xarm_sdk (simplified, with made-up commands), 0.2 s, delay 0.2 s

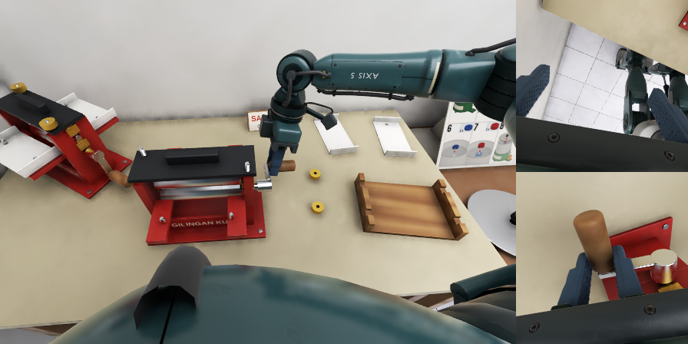R 453 -146 85, -15 22 -96, -96 18 19, 25. L 299 387 377, 0 0 -100, 0 -100 0, 110. Base. Head -15 50. Camera 104 -20 502, 62 -16 -76, -25 -97 0
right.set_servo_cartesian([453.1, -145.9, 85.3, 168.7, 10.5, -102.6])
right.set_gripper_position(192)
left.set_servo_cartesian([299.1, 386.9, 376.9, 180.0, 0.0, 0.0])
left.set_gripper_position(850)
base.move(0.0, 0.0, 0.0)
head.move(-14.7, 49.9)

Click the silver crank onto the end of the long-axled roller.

right.set_servo_cartesian([439.8, -147.0, 55.7, 137.6, 9.1, -108.7])
right.set_gripper_position(0)
left.set_servo_cartesian([299.3, 386.9, 377.0, 180.0, 0.0, 0.0])
base.move(-0.1, -0.2, -0.1)
